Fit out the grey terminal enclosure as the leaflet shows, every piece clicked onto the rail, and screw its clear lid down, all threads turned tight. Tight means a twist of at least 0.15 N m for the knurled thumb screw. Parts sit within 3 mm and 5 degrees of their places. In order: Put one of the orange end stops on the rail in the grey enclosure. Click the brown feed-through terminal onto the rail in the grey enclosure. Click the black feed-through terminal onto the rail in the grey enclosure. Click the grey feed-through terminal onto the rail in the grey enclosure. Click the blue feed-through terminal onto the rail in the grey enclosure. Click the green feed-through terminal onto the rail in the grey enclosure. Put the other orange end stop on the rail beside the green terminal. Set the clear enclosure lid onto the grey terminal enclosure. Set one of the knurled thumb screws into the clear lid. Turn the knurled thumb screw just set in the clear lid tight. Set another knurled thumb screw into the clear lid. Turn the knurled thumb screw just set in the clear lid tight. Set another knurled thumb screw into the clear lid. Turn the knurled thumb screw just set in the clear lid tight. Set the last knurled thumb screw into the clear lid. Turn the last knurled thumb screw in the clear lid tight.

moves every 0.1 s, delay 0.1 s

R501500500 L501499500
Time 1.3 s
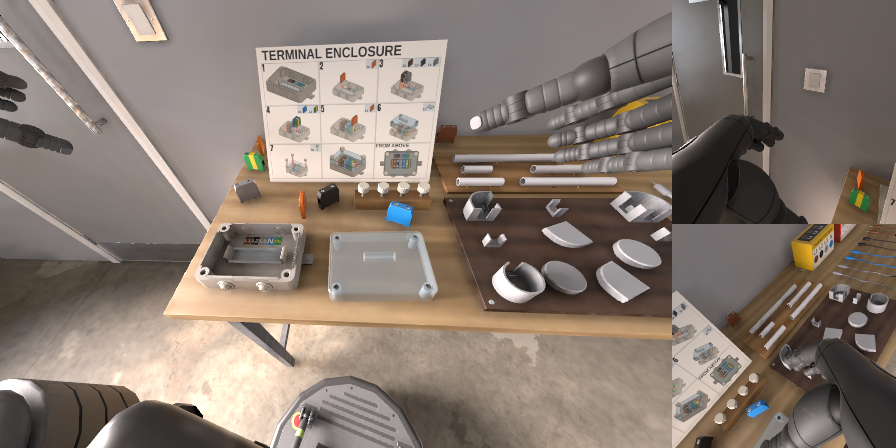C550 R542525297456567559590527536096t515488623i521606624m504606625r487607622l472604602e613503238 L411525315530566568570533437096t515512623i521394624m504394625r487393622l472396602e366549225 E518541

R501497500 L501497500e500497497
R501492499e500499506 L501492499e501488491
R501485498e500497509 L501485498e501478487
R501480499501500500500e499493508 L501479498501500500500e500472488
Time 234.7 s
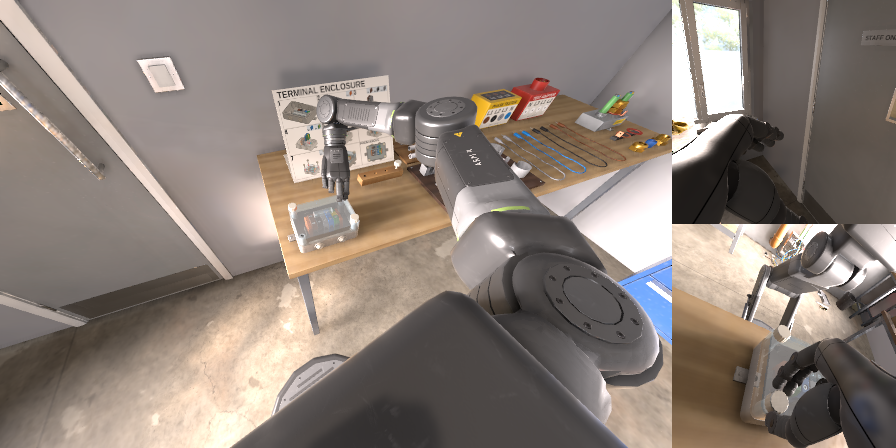C551 R505616374500600500507500400023t515527625i524565626m506565626r490540566l479539560e550553345 L367526234468566568594533512096t515512623i521394624m504394625r487393622l472396602e412537133 E468550

R501500500500502500500i500494500m500494500
R500500500500504500500t500503499i500498499m500498499
R500500501500512500500t501510498i499497498m500497498r500500499l500500499
R500500502500521500500t502516497i499496498m500496497r500500497l500500497
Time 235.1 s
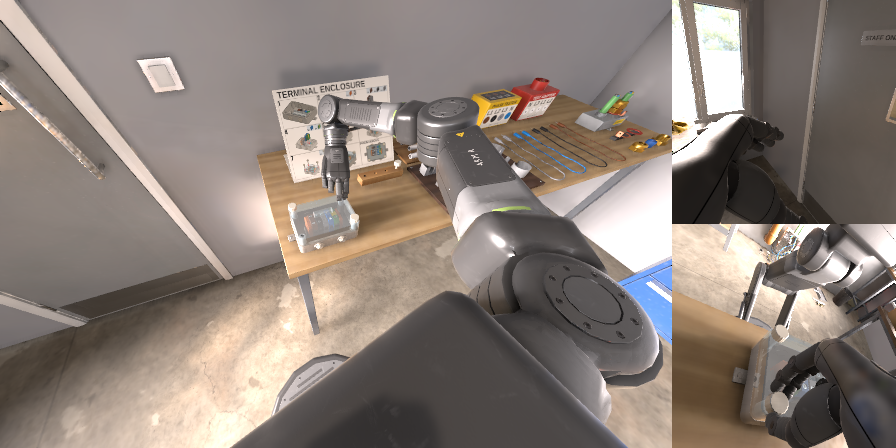C551 R505616374500600500503500400020t515525624i524560626m507560626r490540566l479539560e551553345 L367526234468566568594533512096t515512623i521394624m504394625r487393622l472396602e412537133 E468550

R500500501500534500500t502518496i499493498m499494497l501500497e526499498
R500500501500545500500t502516496m499493497r500500497
R501500500500551500500r500500497l501501497
R501500500500552500500i498492497e551497486
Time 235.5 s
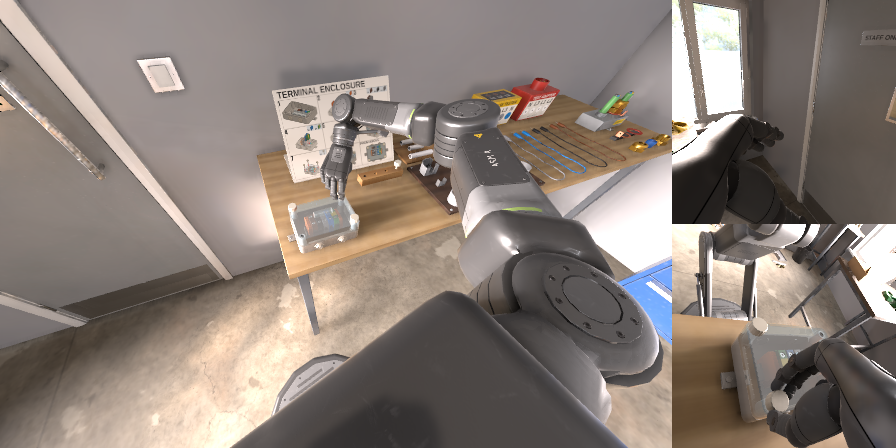C551 R505617374500600500459500409017t514529624i524561626m506561625r490540563l479539557e561553344 L367526234468566568594533512096t515512623i521394624m504394625r487393622l472396602e412537133 E468550

R501500501500553500500r500500497
R501500501500552500500t503514496r500500497l500500498e547493480
R501500501500550500500
R501500501500548501500t504514496r500501497l500500498
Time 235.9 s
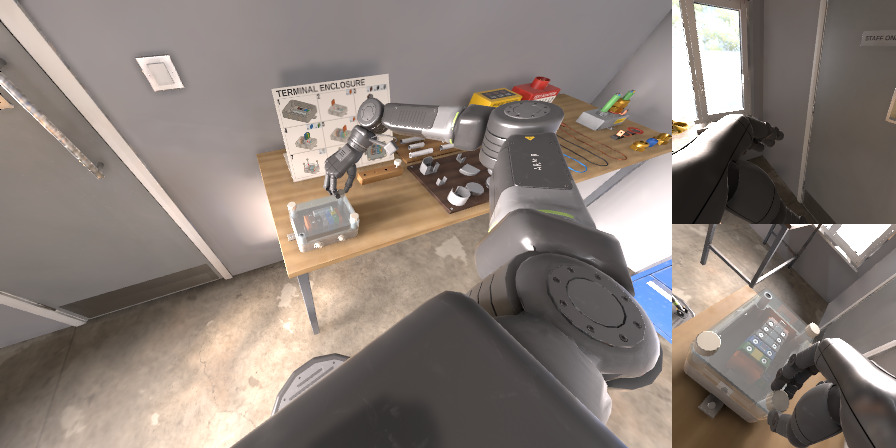C551 R505616375501600500408501461017t514529624i524561625m506561625r490540560l479540554e580550338 L367525234468566568594533512096t515512623i521394624m504394625r487393622l472396602e412537133 E468550

R501500501501543501500e526491485
R501500500501537500500
R500500500500532499500i498491497r499501499l500501499
R501500500500530499500
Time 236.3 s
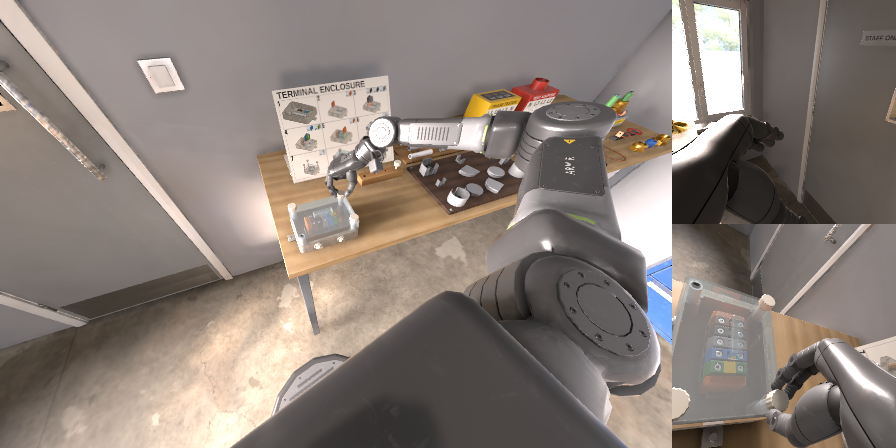C551 R505617375500600500402500522017t515529624i524562625m506561626r491541557l479540552e591548332 L367526234468566568594533512096t515512623i521394624m504394625r487393622l472396602e412537133 E468550

R501500500500528499500
R501500500500528499500r500502499l500501499
R501500500500530499500
R501500500501533499500e493496504
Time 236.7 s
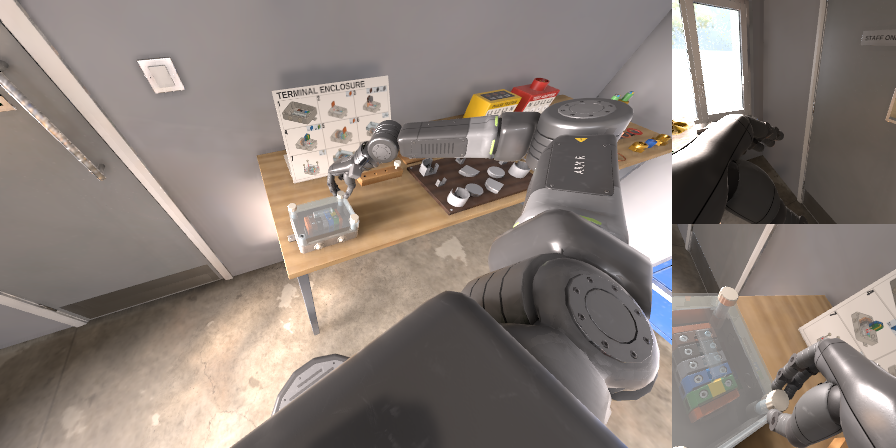C551 R505617375500600499419500559017t515529624i524562625m506561626r490542556l478541551e593546330 L367526234468566568594533512096t515512623i521394624m504394625r487393622l472396602e412537133 E468550

R501500501501537499500
R501500501501541499500
R501500500500547499500
R501500500500548498500t501513497i499490497m500492497e465496519
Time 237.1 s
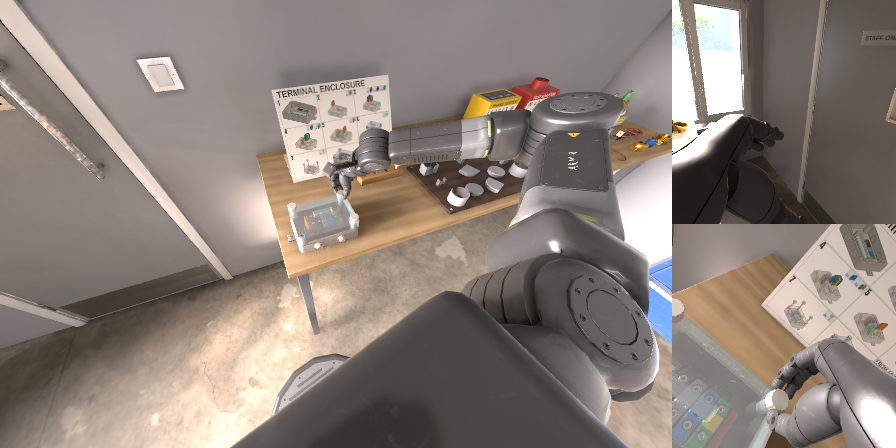C551 R505617375499600499459500591017t516530624i524562625m506561626r490543556l478542551e589545333 L367526234468566568594533512096t515512623i521394624m504394625r487393622l472396602e412537133 E468550

R501499501501532498500
R501499501501513498500
hold
hold
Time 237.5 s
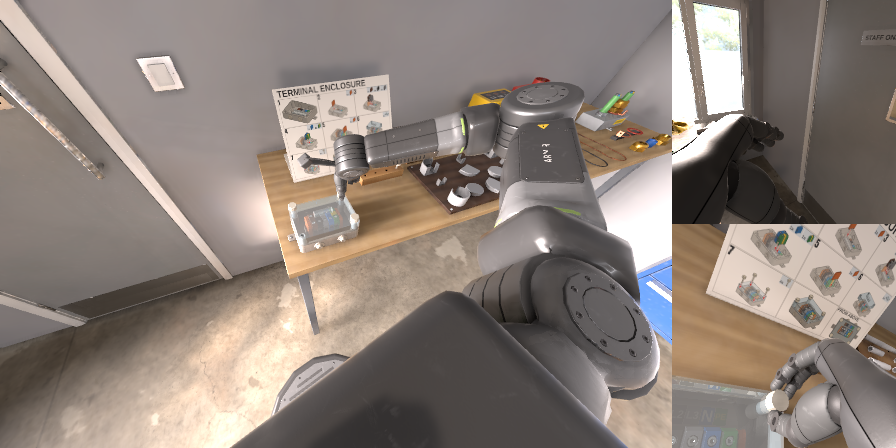C551 R505616375499600500503500600017t514529624i525561625m506561626r490543556l478542551e580544337 L367526234468566568594533512096t515512623i521394624m504394625r487393622l472396602e412537133 E468550

hold
R501500500500516499500t504520493i497488496m500489495
R501500500500531499500t505523492i497487495m500488494
R501499500500531499500i497486495
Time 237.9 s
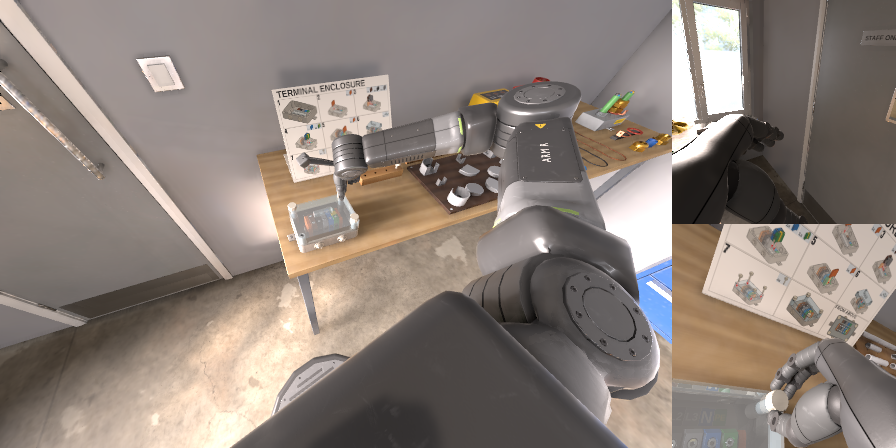C551 R505616375499600500511500599017t514529624i525561625m506561626r490543556l478542551e578544339 L367526234468566568594533512096t515512623i521394624m504394625r487393622l472396602e412537133 E468550

R501499500500523499500t507523492m499487494e480499507
R501499500500512499500
Rt510523492
R502499500500501500500
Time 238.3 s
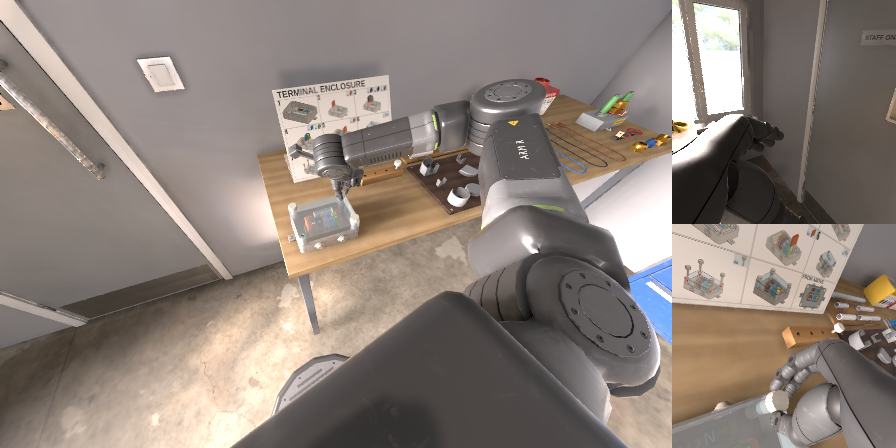C551 R505617375500600500543500590015t510530624i525560625m507561625r490543556l478542551e570545341 L367526234468566568594533512096t515512623i521394624m504394625r487393622l472396602e412537133 E468550

hold
Rt512523492i496487495
R501499500500508500500
R501499500499521500500
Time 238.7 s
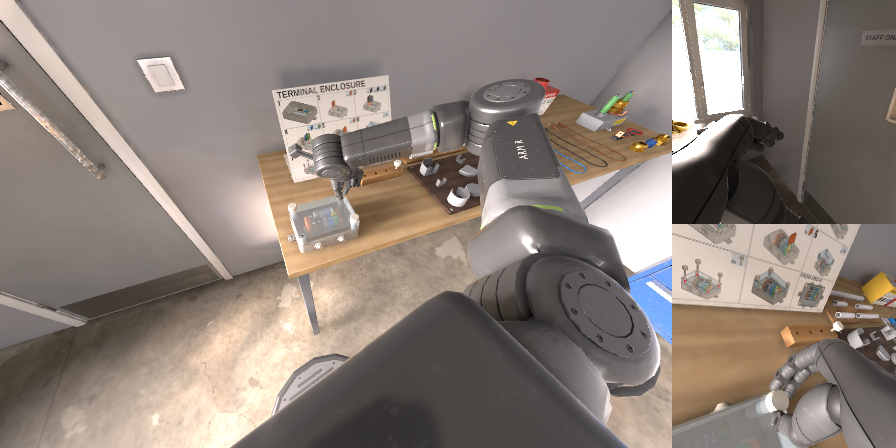C551 R505617375500600500543500590015t511530624i525560625m507561625r490543556l478542551e569545342 L367526234468566568594533512096t515512623i521394624m504394625r487393622l472396602e412537133 E468550

R501499500499528499500e476501507
R501499500500524499500t514523492i496486495
R500499500500515499500
R499499501500507500500
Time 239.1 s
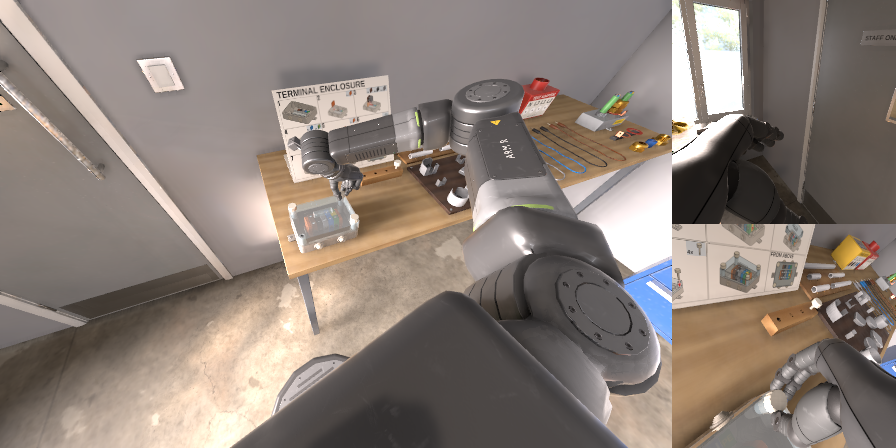C551 R506617374500600500569500573014t510531624i525561625m507559625r490543556l478542551e562545344 L367526234468566568594533512096t515512623i521394624m504394625r487393622l472396602e412537133 E468550

Rt516524491i496485494m499491495
hold
R499499501
Rt513518494i497488495m500493497
Rt505506499i499496499m500498499
R499498501t500499500i500501500m500501500
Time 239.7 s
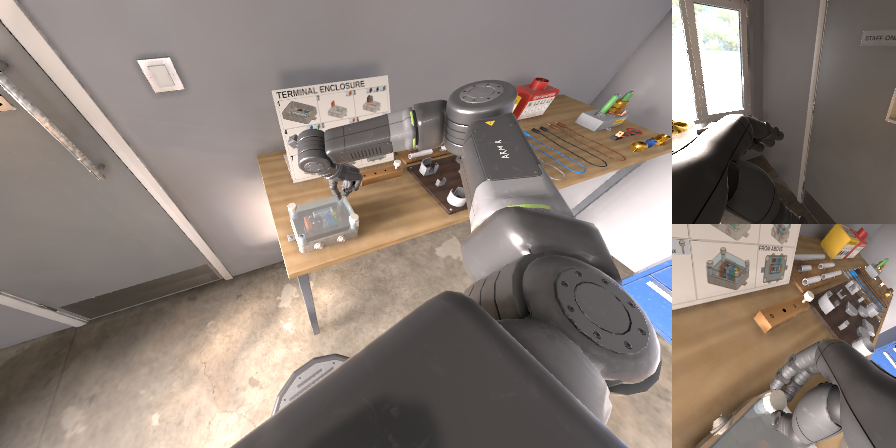C551 R506617374500600500573500569014t510531624i525561625m506558624r490543556l478542551e561546344 L367526234468566568594533512096t515512623i521394624m504394625r487393622l472396602e412537133 E468550

Rt500498500i500501500m500501500
R499498501t501498500i500501500m500502500
Rt501498500i500502500m500502500
R501496502500499500500t502495500i500506500m500506500r500499501l500499501
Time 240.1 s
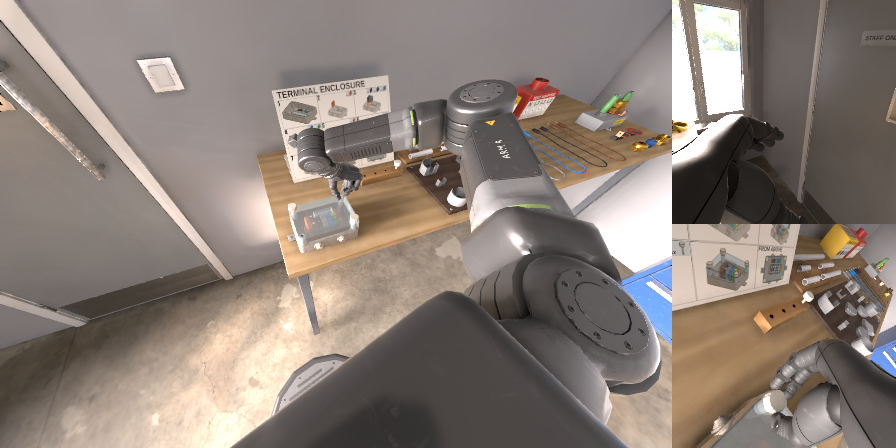C551 R506616374500600500573500568019t510528624i525563626m506561625r490543556l478542551e561546344 L367526234468566568594533512096t515512623i521394624m504394625r487393622l472396602e412537133 E468550

R506486506500495500500t503490500i499512499m500514500r500499502
R513476513500489500500t504491500i499510499r500498506l501498505
R526477525500479500500t503495501i499506500m500508501r500499504l501499504
R537486535500469500500r500497505e553494481
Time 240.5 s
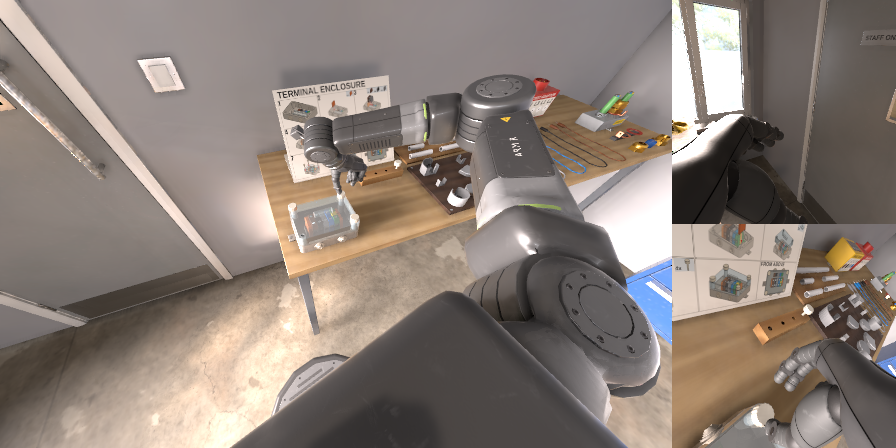C551 R509610378500600500565500576040t513519624i525574625m506574625r490541559l478540554e565543343 L367526234468566568594533512096t515512623i521394624m504394625r487393622l472396602e412537133 E468550

R544493540500465500500t501501500r500498504l501498503
R545496542500463500500t501501500m500499500l501499503
R544499541499464500500
R543499541500464501500r500501501
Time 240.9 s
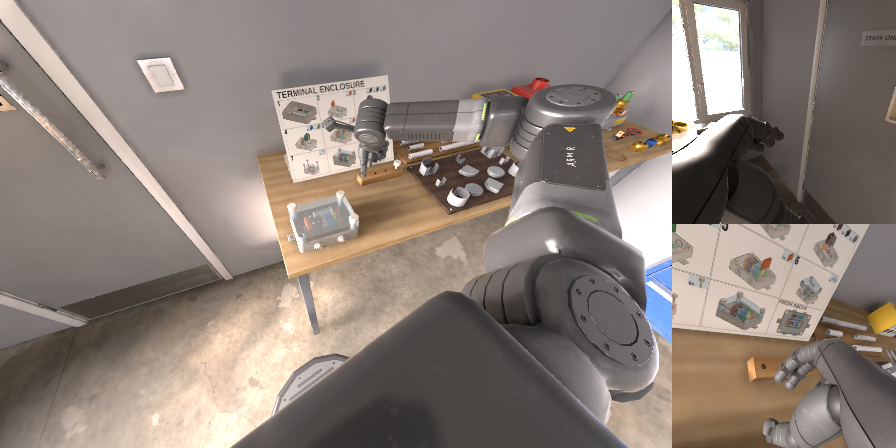C551 R526607394501600499521501598040t515519624i524575625m506575626r490539564l479538558e586543334 L367526234468566568594533512096t515512623i521394624m504394625r487393622l472396602e412537133 E468550

R539501539500466501500r500501501l500500501
R537503536501469501500r500501501l500500501
R533504533501472501500r500501501l500500501
R530507530501475500500
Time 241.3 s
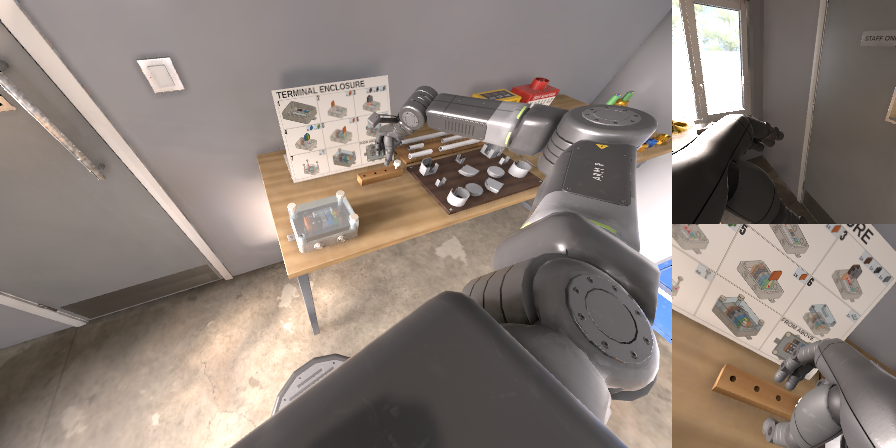C551 R542608409500600499475501597040t515519624i524575625m506574626r490540565l479539559e597547327 L367526234468566568594533512096t515512623i521394624m504394625r487393622l472396602e412537133 E468550

R527508528501476500500
R526510527501476500500
R526511526501476500500
R520511521501480500500
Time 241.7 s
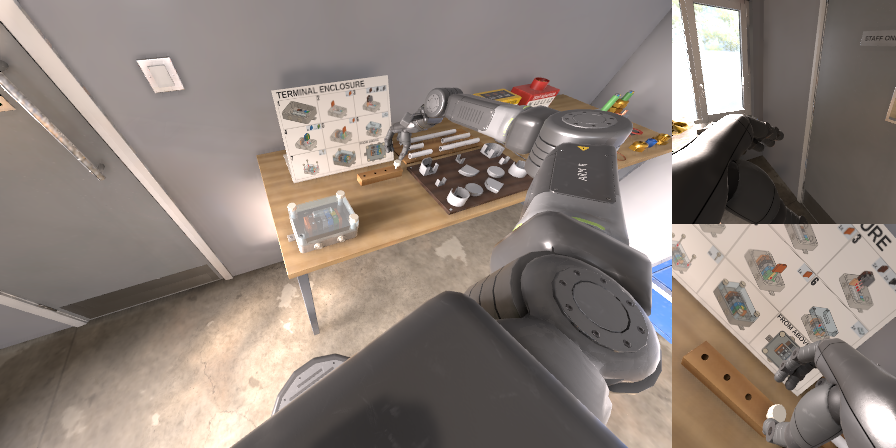C551 R554611420500600499444501583040t515519624i524575625m506574626r490540566l479539559e594550329 L367526234468566568594533512096t515512623i521394624m504394625r487393622l472396602e412537133 E468550

R510507512501488500500
hold
R500499500
hold
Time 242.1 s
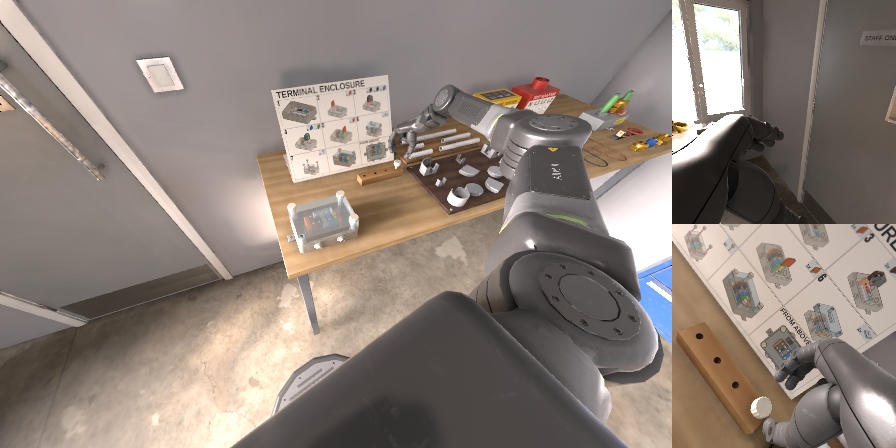C551 R558614424500600500432500574040t515519624i524575625m506574626r490540566l479539559e587554333 L367526234468566568594533512096t515512623i521394624m504394625r487393622l472396602e412537133 E468550

hold
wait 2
R498499501
hold
hold
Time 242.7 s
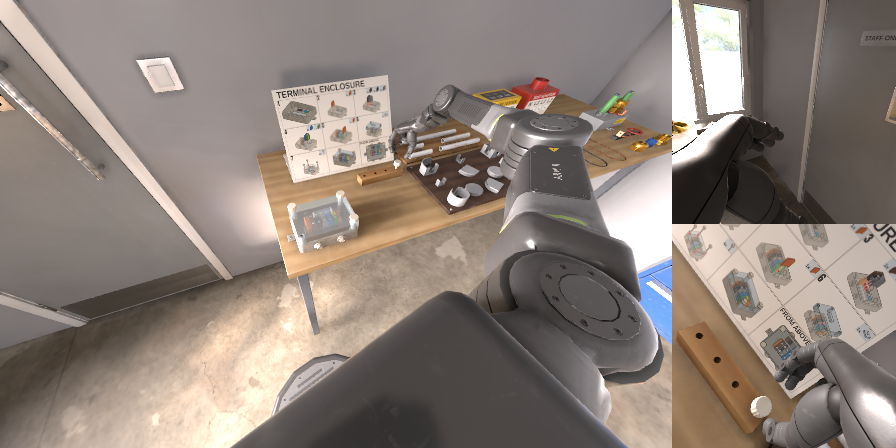C551 R558614424500600500433500574040t515519624i524575625m506574626r490540566l479539559e588553333 L367526234468566568594533512096t515512623i521394624m504394625r487393622l472396602e412537133 E468550

hold
R499511500t500503500i499496500m500497500
R499522500t501507499m500497499
R499526500t500502500i500498500m500498500
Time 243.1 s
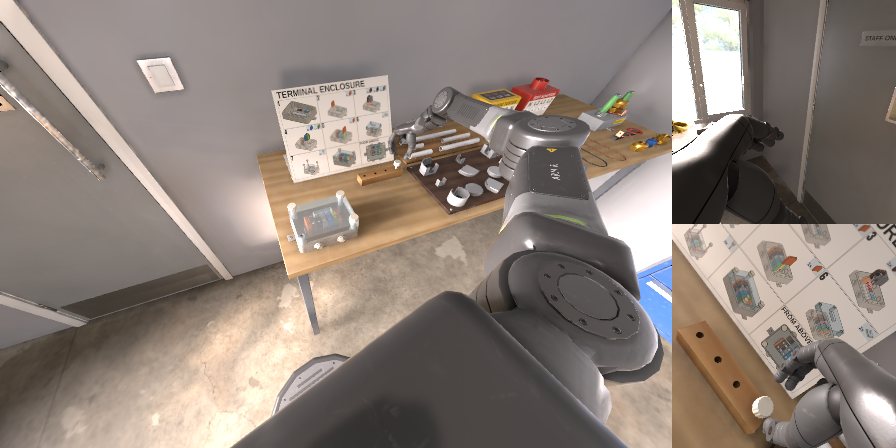C551 R558617425500600500433500574037t515521624i524573625m506573626r490540566l479539559e587554334 L367526234468566568594533512096t515512623i521394624m504394625r487393622l472396602e412537133 E468550

R499520500t500506499i500497499m500497499
R499511500t501513497i499493498m500493498r500500497l500501498
Rt500499500i500499500m500499500r499500500l500500501
R499499500i500502501m500502501r500500501l500500501
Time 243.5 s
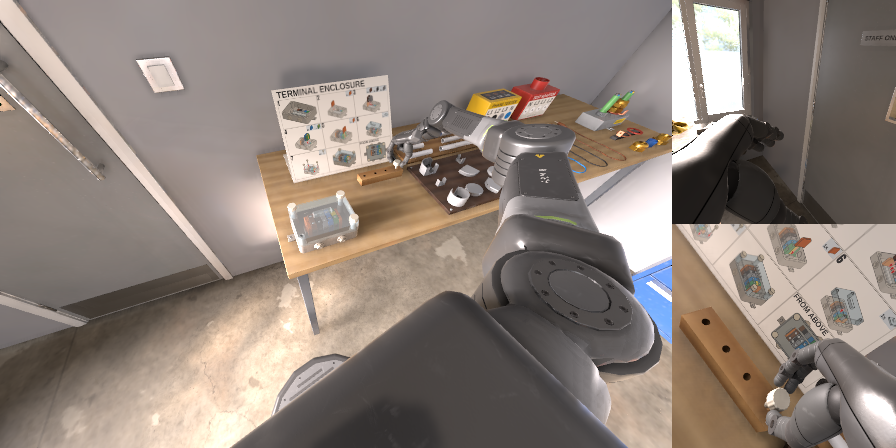C551 R558624424500600500433500574022t516530623i523568624m506567624r490540564l479539558e586558334 L367526234468566568594533512096t515512623i521394624m504394625r487393622l472396602e412537133 E468550

Rt499491502
Rt500496501
Rt500502500i500498500m500498500
Rt500506500i500495500m500495500
Rt500506500i500495500m500495500
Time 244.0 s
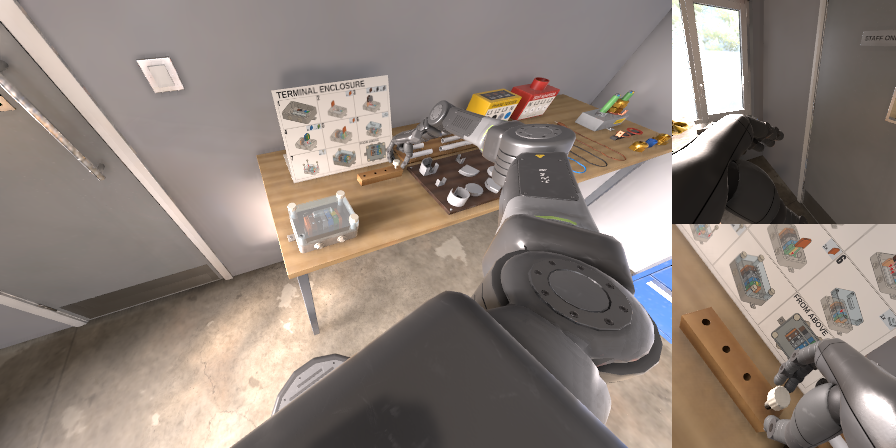C551 R558624424500600500433500574033t515523625i523570625m506570625r490540566l479539560e586558334 L367526234468566568594533512096t515512623i521394624m504394625r487393622l472396602e412537133 E468550

Rt500505500i500495500m500495500
Rt500504500i500495500m500495500
Rt500504500i500495500m500495500
Rt500501500i500499500m500499500
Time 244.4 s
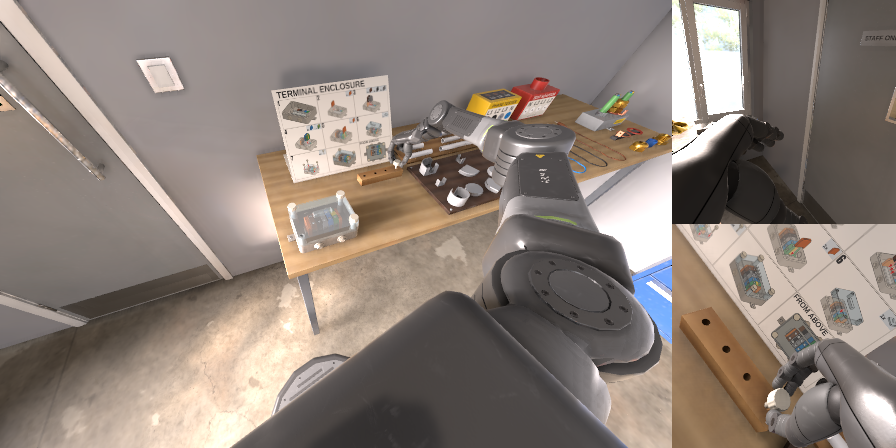C551 R558624424500600500433500574021t515528625i524564626m506565626r490540566l479539560e586558334 L367526234468566568594533512096t515512623i521394624m504394625r487393622l472396602e412537133 E468550

Rt501507498i500497499m500498499r500500499l500500499
Rt501514495i499495498m500495497r500500497l501500497
Rt502518494i499492497m499492496
R499498500r500500497
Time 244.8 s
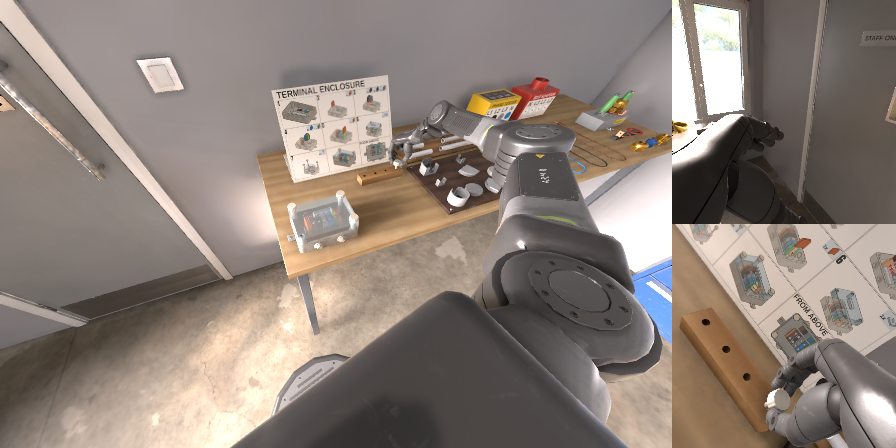C551 R558624424500600500433500574019t515530624i524563626m507564625r490540565l479539559e586558334 L367526234468566568594533512096t515512623i521394624m504394625r487393622l472396602e412537133 E468550

R499486500i499491497m499491497r500500497l501500497
R498472500500499500500t501516495
R490461491500488500500t501514496i499493498m500493498r500500497
R480457480499474500500r499500497l500500498
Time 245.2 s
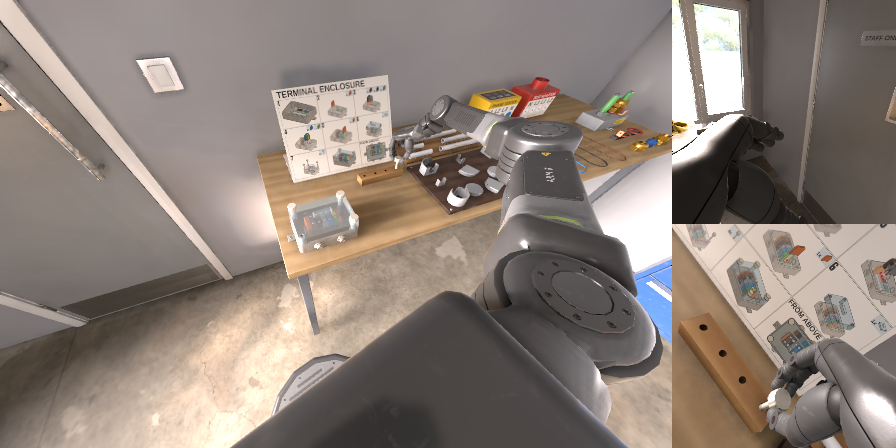C551 R558618424500600500432500574017t515531624i524562625m506563625r491540561l480539555e587556333 L367526234468566568594533512096t515512623i521394624m504394625r487393622l472396602e412537133 E468550

R470463468499462500500t501515496i498493498m500493497l500500498e500487501
R463473461500455500500t501517495i498492498m500492497r500501497l500501498e496490504
R458480456500451500500r500501498e492494506
R457483455499450500500l500501499e486496508
